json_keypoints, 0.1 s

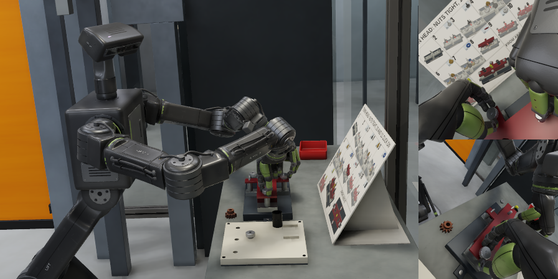R 488 -117 86, 0 1 -100, -25 97 1, 21, tips 15 29 125, 23 65 126, 6 65 126, -10 40 65, -21 39 59. L 538 7 89, 2 -1 -100, -100 9 -2, 20, tips 15 -28 125, 24 -64 126, 6 -64 125, -10 -40 65, -21 -39 59. Base. Camera 525 -1689 703, -12 95 -28, 99 10 -7
{"right": {"points": [488.2, -118.3, 205.9, 493.2, -136.6, 85.6, 482.7, -96.8, 86.2], "thumb": [15.1, 28.8, 124.7], "index": [23.4, 65.0, 125.9], "middle": [6.3, 64.9, 125.6], "ring": [-10.0, 40.3, 65.4], "little": [-21.4, 38.6, 59.0]}, "left": {"points": [536.0, 8.6, 209.3, 517.9, 9.2, 89.0, 558.1, 5.7, 89.7], "thumb": [15.1, -28.4, 124.7], "index": [24.3, -63.8, 125.9], "middle": [6.2, -63.9, 125.3], "ring": [-9.7, -39.9, 64.8], "little": [-21.1, -38.8, 58.7]}, "base": [0.0, 0.0, 0.000]}

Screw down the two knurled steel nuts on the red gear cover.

{"right": {"points": [488.1, -117.3, 205.6, 493.1, -127.6, 85.5, 483.2, -105.1, 85.7], "thumb": [15.1, 29.8, 124.7], "index": [23.6, 62.0, 125.3], "middle": [6.3, 61.9, 125.6], "ring": [-10.3, 40.6, 66.0], "little": [-21.2, 38.7, 59.3]}, "left": {"points": [536.5, 6.6, 208.1, 525.8, 5.7, 87.9, 549.9, 7.5, 88.2], "thumb": [15.1, -29.4, 124.7], "index": [23.3, -61.8, 125.9], "middle": [6.2, -62.9, 125.3], "ring": [-10.0, -40.2, 66.3], "little": [-21.1, -38.8, 60.1]}, "base": [-0.1, -0.1, 0.000]}
